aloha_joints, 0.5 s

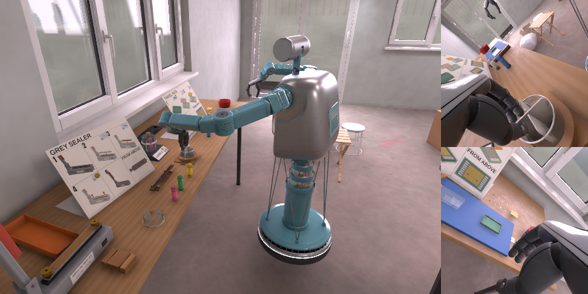R joints 93 75 -75 121 -114 70 -135, 511 -322 163, 0 0 -100, 100 8 0, 40, tips 15 19 124, 21 74 125, 5 74 125. L joints 73 67 -61 61 121 -85 -88, 502 461 74, 2 -8 -100, -24 97 -8, 11, tips 15 -34 124, 21 -59 125, 5 -60 125. Torso joints 234. Base. Camera -447 1514 741, 51 -75 -43, -83 -56 -1
[1.275, 1.174, -1.067, 1.060, 2.112, -1.479, -1.534, 0.11, 0.015, -0.034, 0.124, 0.021, -0.059, 0.125, 0.005, -0.060, 0.125, 1.616, 1.302, -1.310, 2.109, -1.984, 1.214, -2.360, 0.41, 0.015, 0.019, 0.124, 0.021, 0.074, 0.125, 0.005, 0.074, 0.125, 0.234, 0.000, 0.000, 0.000]

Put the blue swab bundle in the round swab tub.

[1.360, 1.224, -1.072, 1.293, 2.082, -1.398, -1.239, 0.37, 0.015, -0.021, 0.124, 0.021, -0.072, 0.125, 0.004, -0.073, 0.125, 1.616, 1.302, -1.310, 2.109, -1.986, 1.213, -2.360, 0.42, 0.015, 0.020, 0.124, 0.021, 0.074, 0.125, 0.005, 0.074, 0.125, 0.234, 0.000, 0.000, 0.000]
